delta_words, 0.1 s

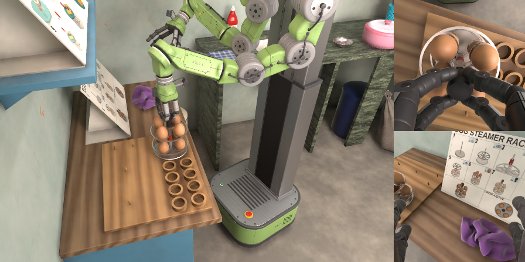R -164 591 1318, -57 55 -61, -73 0 69, 126, tips 18 -74 147, 18 74 147, -18 74 147, -18 -74 147. L -117 699 941, 0 100 0, 49 0 -87, 4, tips 19 10 144, 18 -10 145, -18 -8 144, -18 10 145. Base. Camera 884, -1 63 77, 100 1 0

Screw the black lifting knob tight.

R right 0 tipaway 0 L right 1 down 1 cw 27 close 4t499493497i500513494m500511495r500487494 B500500500
